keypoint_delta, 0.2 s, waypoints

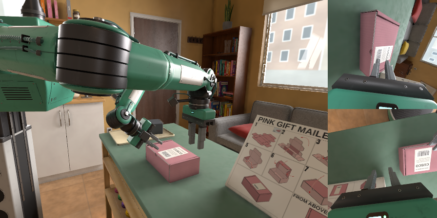R 110 239 593, -2 100 -1, -50 0 87, 36. L -23 310 745, 67 65 36, 57 -76 30, 15. Base. Camera 436, 0 21 98, 100 -1 0

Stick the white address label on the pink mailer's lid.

R500500500 L518490509486521493481516491 B500500500
